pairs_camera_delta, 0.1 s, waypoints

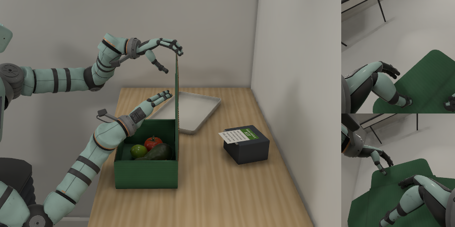R -42 -33 1332, 49 -25 84, 65 -53 -54, 81, tips 13 -10 103, 18 89 104, 3 90 105. L 4 -157 1313, 77 64 1, -57 67 48, 59, tips 12 -4 105, 18 -76 106, 3 -75 106. Base. Camera 1627, 0 -90 -43

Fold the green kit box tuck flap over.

R: position x=+10 y=-4 z=+7 rotation rx=+0.0 ry=+0.1 rz=+0.7 thumb thumb_x=+0 thumb_y=+0 thumb_z=+0 index index_x=+0 index_y=+0 index_z=+0 middle middle_x=+0 middle_y=+0 middle_z=+0 | L: position x=+14 y=+20 z=+2 rotation rx=-0.2 ry=+0.2 rz=+0.1 grip=+1 thumb thumb_x=+0 thumb_y=+0 thumb_z=+0 index index_x=+0 index_y=+0 index_z=+0 middle middle_x=+0 middle_y=+0 middle_z=+0 | base forward=-1 left=-1 turn_left=+0.0
